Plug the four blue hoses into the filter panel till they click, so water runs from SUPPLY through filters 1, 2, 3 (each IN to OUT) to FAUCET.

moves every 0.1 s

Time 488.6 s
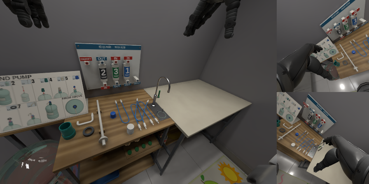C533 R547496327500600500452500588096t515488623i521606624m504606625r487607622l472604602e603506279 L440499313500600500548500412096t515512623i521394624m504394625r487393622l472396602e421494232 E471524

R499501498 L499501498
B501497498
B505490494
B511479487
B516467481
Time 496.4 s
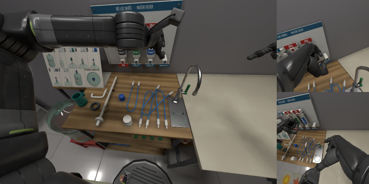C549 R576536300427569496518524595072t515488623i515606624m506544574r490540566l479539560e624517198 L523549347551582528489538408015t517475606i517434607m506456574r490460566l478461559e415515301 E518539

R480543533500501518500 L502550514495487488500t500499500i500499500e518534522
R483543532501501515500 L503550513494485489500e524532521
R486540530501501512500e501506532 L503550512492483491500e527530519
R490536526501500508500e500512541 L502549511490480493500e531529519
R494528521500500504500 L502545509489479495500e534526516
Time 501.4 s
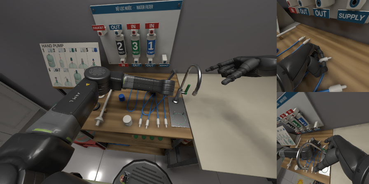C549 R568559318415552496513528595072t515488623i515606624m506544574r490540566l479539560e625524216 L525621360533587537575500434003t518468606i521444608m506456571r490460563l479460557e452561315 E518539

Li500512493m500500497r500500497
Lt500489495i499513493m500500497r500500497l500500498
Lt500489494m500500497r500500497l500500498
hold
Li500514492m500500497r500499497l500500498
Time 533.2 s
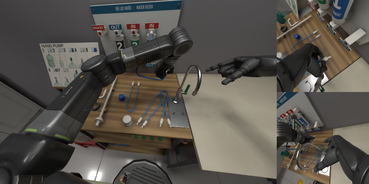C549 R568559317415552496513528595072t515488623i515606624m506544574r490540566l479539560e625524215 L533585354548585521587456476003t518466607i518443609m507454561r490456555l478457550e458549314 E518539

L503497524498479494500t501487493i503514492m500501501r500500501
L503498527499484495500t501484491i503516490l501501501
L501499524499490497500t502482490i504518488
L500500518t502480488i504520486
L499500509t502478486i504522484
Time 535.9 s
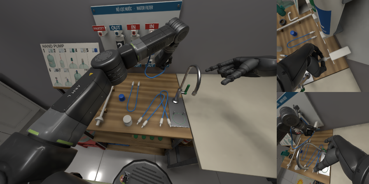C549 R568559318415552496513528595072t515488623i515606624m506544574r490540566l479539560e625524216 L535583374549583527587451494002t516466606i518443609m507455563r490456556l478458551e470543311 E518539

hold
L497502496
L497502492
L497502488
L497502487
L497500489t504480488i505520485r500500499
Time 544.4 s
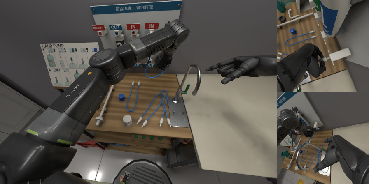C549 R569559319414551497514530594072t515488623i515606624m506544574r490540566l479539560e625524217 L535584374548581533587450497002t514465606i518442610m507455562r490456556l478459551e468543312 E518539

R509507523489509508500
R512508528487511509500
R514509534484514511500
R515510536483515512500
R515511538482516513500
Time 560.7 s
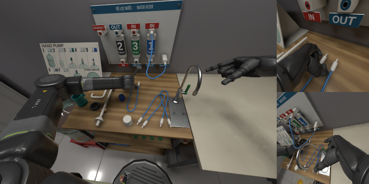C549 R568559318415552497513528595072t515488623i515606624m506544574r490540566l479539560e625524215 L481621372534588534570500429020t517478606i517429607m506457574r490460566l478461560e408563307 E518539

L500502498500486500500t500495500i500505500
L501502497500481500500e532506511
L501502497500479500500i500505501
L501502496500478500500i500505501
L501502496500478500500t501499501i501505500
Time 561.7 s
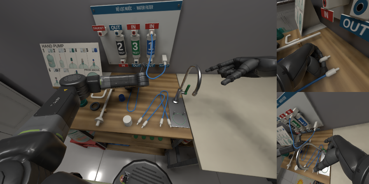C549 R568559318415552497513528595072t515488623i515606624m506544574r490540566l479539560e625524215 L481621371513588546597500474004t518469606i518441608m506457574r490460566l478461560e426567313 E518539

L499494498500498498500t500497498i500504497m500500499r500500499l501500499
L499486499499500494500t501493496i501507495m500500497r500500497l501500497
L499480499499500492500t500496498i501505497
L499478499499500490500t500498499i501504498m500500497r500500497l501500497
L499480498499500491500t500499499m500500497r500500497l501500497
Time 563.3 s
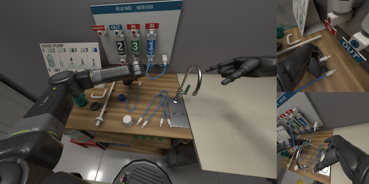C549 R568559318415552497513528595072t515488623i515606624m506544574r490540566l479539560e625524215 L481609371527585545595483475003t518467606i519442607m506455562r490458556l478459552e419562311 E518539

hold
L502492496499499497500t501496498i501507497m500500501r500499500
L504481492498499494500t501493497i502509495e505494502
L506467489496499488500i502510495e499489501
L506459486495499483500t501491496i502512495e494488500
L503452486493498478500t501489495i501513494e488489497
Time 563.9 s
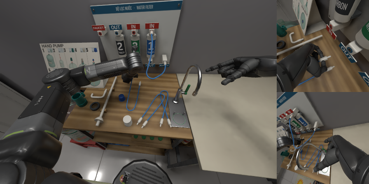C549 R568559318415552497513528595072t515488623i515606624m506544574r490540566l479539560e625524215 L484599368537583542593470477003t518466606i521443608m506455563r490457556l478459551e416558311 E518539

L498449487492498475500t502487493i501514491
L491447491491497472500t503484491i500516489
L485448493491498472500t503482490i501518488
L478451497491498471500t504481488i504519486
L474457499491498472500t504479487i505521485
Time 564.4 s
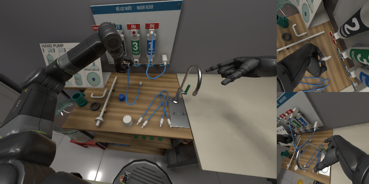C549 R568559318415552497513528595072t515488623i515606624m506544574r490540566l479539560e625524215 L481574364568565534572432487002t517466606i519443608m506455563r490457556l478459551e403555305 E518539

L470472502490498472500
L470489505491498472500t503481488i505520486m500500499e475511483
L472514509492498474500t503484491i504517489r499499499e477518482
L477532513493498478500t502487493i503515491l500499499
L485540516496499486500t503484491i504517489l500499500
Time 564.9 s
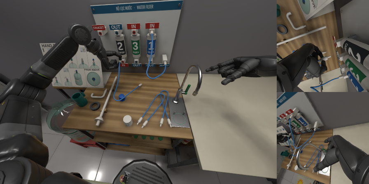C549 R568559318415552497513528595072t515488623i515606624m506544574r490540566l479539560e626524215 L470571367588536530538407500002t518466606i518443608m506455562r490457555l478458551e389559294 E518539

L492536517t502488494i503513492l500499500
L498526516t501491496i502511494
L502517513
L502509507t502491495l501501500
hold
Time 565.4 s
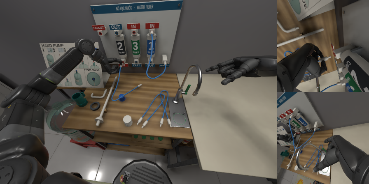C549 R568559318415552497513528595072t515488623i515606624m506544574r490540566l479539560e625524215 L468582374590531530532405501002t517466606i518443608m506455562r489456555l478458551e389564294 E518539

L499501499500499500500
hold
hold
L500500498
hold
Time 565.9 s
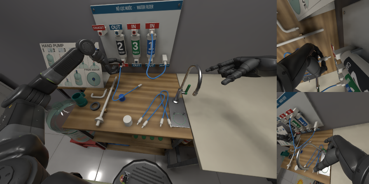C549 R568559318415552497513528595072t515488623i515606624m506544574r490540566l479539560e626524215 L468582374590531531532405502002t518466606i518443608m506455562r489456555l478458551e389564294 E518539

hold
hold
hold
hold
hold
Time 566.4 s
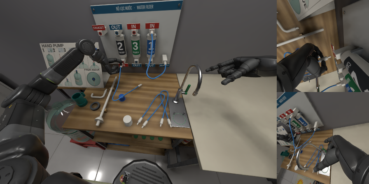C549 R568559318415552497513528595072t515488623i515606624m506544574r490540566l479539560e626524215 L468582374590531531532405502002t518466606i518443609m506455562r489456555l478458551e389564294 E518539

hold
hold
hold
hold
hold
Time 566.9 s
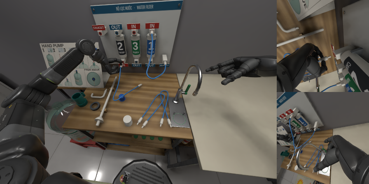C549 R568559318415552497513528595072t515488623i515606624m506544574r490540566l479539560e625524215 L468582374590531531532405502002t518466606i518443609m506455562r489456555l478458551e389564294 E518539

hold
hold
hold
hold
hold
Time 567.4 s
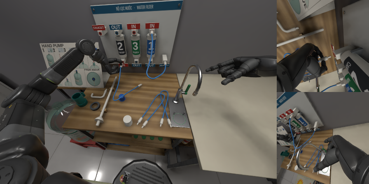C549 R568559318415552497513528595072t515488623i515606624m506544574r490540566l479539560e625524215 L468582374590531531532405502002t518466606i518443609m506455562r489456555l478458551e389564294 E518539

hold
hold
hold
Lt501491496i502512492
hold
hold
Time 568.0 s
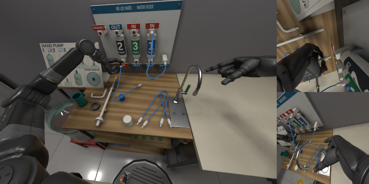C549 R568559318415552497513528595072t515488623i515606624m506544574r490540566l479539560e626524215 L468582374590531531532405502002t518466606i520443608m506455562r489456555l478458551e389564294 E518539

hold
hold
hold
hold
hold
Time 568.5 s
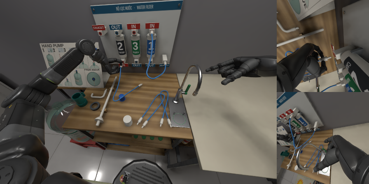C549 R568559318415552497513528595072t515488623i515606624m506544574r490540566l479539560e626524215 L468582374590531531532405502002t517466606i520443608m506455562r489456555l478458551e389564294 E518539

hold
hold
hold
hold
hold
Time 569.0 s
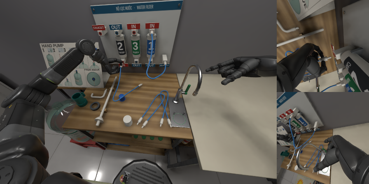C549 R568559318415552497513528595072t515488623i515606624m506544574r490540566l479539560e626524215 L468582374590531531532405502002t517466606i520443608m506455562r489456555l478458551e389564294 E518539

Lt504491495
hold
hold
hold
hold
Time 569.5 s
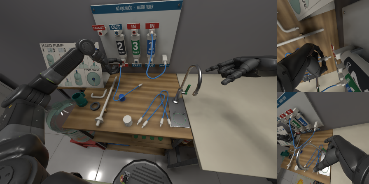C549 R568559318415552497513528595072t515488623i515606624m506544574r490540566l479539560e626524215 L468582374590531531532405502002t519466606i520443608m506455562r489456555l478458551e389564294 E518539

hold
hold
hold
hold
hold
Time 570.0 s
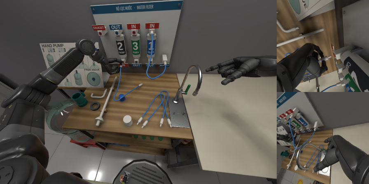C549 R568559318415552497513528595072t515488623i515606624m506544574r490540566l479539560e626524215 L468582374590531531532405502002t519466606i520443608m506455562r489456555l478458551e389564294 E518539

hold
hold
hold
hold
hold
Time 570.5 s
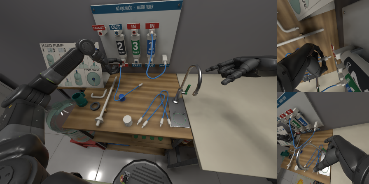C549 R568559318415552497513528595072t515488623i515606624m506544574r490540566l479539560e626524215 L468582374590531531532405502002t519466606i520443608m506455562r489456555l478458551e389564294 E518539

hold
hold
hold
hold
hold
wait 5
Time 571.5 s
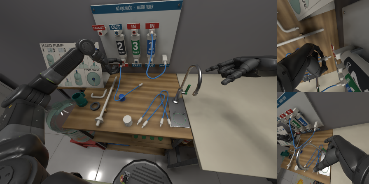C549 R568559318415552497513528595072t515488623i515606624m506544574r490540566l479539560e626524215 L468582374590531531532405502002t519466606i520443608m506455562r489456555l478458551e389564294 E518539

hold
hold
hold
hold
hold
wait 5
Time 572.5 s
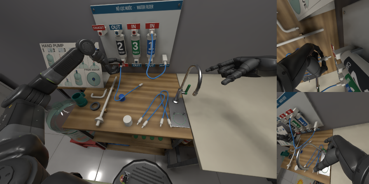C549 R568559318415552497513528595072t515488623i515606624m506544574r490540566l479539560e626524215 L468582374590531531532405502002t519466606i520443608m506455562r489456555l478458551e389564294 E518539

hold
hold
hold
hold
hold
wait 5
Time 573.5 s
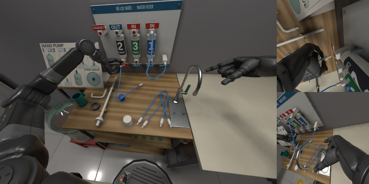C549 R568559318415552497513528595072t515488623i515606624m506544574r490540566l479539560e626524215 L468582374590531531532405502002t519466606i520443608m506455562r489456555l478458551e389564294 E518539

hold
hold
hold
hold
hold
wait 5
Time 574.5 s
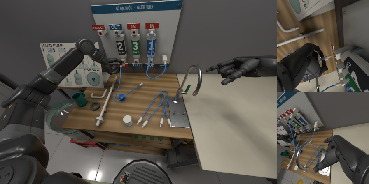C549 R568559318415552497513528595072t515488623i515606624m506544574r490540566l479539560e626524215 L468582374590531531532405502002t519466606i520443608m506455562r489456555l478458551e389564294 E518539

hold
hold
hold
hold
hold
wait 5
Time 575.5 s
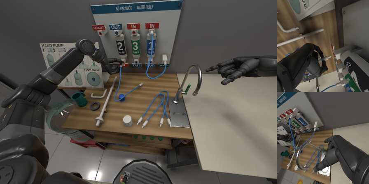C549 R568559318415552497513528595072t515488623i515606624m506544574r490540566l479539560e626524215 L468582374590531531532405502002t519467606i520443608m506455562r489456555l478458551e389564294 E518539

hold
hold
hold
hold
hold
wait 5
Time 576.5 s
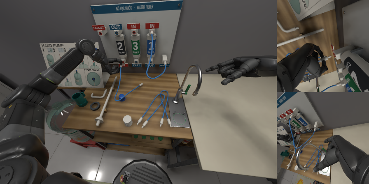C549 R568559318415552497513528595072t515488623i515606624m506544574r490540566l479539560e626524215 L468582374590531531532405502002t519467606i520443608m506455562r489456555l478458551e389564294 E518539

hold
hold
hold
hold
hold
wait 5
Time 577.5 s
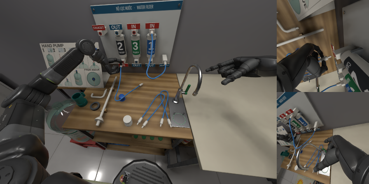C549 R568559318415552497513528595072t515488623i515606624m506544574r490540566l479539560e626524215 L468582374590531531532405502002t519467606i520443608m506455562r489456555l478458551e389564294 E518539

hold
hold
hold
hold
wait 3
Lt503491496
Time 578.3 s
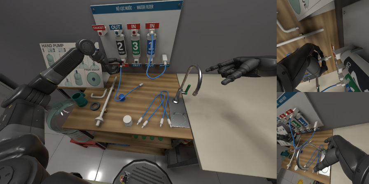C549 R568559318415552497513528595072t515488623i515606624m506544574r490540566l479539560e626524215 L468582374590531531532405502002t519467606i520443608m506455562r489456555l478458551e389564294 E518539

hold
hold
hold
hold
L500500501499504500500
L500500503498507500500
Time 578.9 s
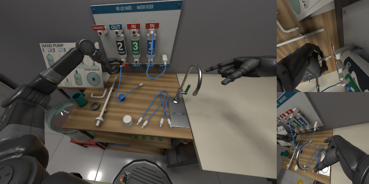C549 R568559318415552497513528595072t515488623i515606624m506544574r490540566l479539560e626524215 L468582374590532530533405502003t520467606i520443608m506455562r489456555l478458551e390564294 E518539

L500500504498510500500
L501501503498509500500
L500501501499506500500
hold
hold
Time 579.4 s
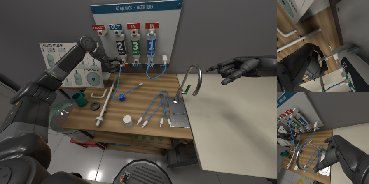C549 R568559318415552497513528595072t515488623i515606624m506544574r490540566l479539560e625524215 L468583376593532518533406500003t520467606i520443608m506455562r489456555l478458551e393564297 E518539

hold
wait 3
L500499500502500499500
L500499501503500499500
L501499503
L501500504502500500500
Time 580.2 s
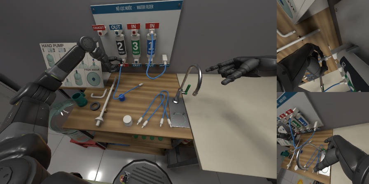C549 R568559318415552497513528595072t515488623i515606624m506544574r490540566l479539560e626524215 L468582377593531519532405498003t520467606i520443608m506455562r489456555l478458551e393565297 E518539

L501500506
L500501506501499500500
L500500504
Lt501488494i501513491
Lt502486493i502515490
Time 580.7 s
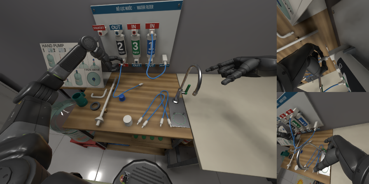C549 R568559318415552497513528595072t515488623i515606624m506544574r490540566l479539560e626524216 L469582379593531520532405497003t520467606i520443608m506455562r489456555l478458551e395565299 E518539

Lt502483491i502517488
Lt504481490i504518487
Lt504479488i505520486
Lt504479487i505521485
hold
